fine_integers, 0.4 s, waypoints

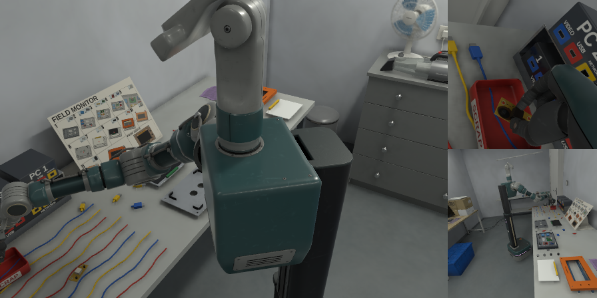R 692 -279 883, 4 0 -100, 100 0 4, 3, tips 15 35 124, 15 61 126, 6 45 63, -10 43 56, -22 41 51. Base. Camera 158 502 1715, -12 -82 -57, -99 16 -2
69177,-27935,88253,22010,21998,513,329,1492,3482,12435,1545,6097,12565,617,4525,6302,-993,4334,5572,-2166,4139,5115,0,0,0

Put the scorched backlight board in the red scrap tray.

69934,-28262,86053,21961,21914,559,55,1605,4661,12047,1740,4843,12168,611,4482,6290,-1006,4364,5546,-2097,4055,5204,-18,-38,-6
